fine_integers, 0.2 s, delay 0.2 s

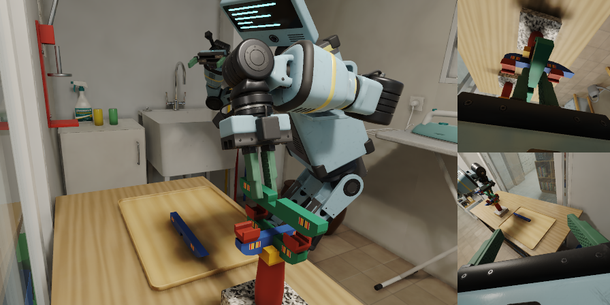R 421 -56 1193, 41 85 -33, 89 -44 -4, 110. L 375 734 991, -12 34 -93, -94 -34 -1, 17. Base. Camera 507 1177 1179, -15 -95 -27, -99 15 4
42104,-5551,119288,-18396,-11018,-12665,11000,37542,73430,99057,-23704,16635,4320,1713,0,0,0

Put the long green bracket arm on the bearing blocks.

42098,-5545,119271,-18394,-11020,-12667,11000,37559,73457,98731,-23686,16622,4330,0,2,6,1
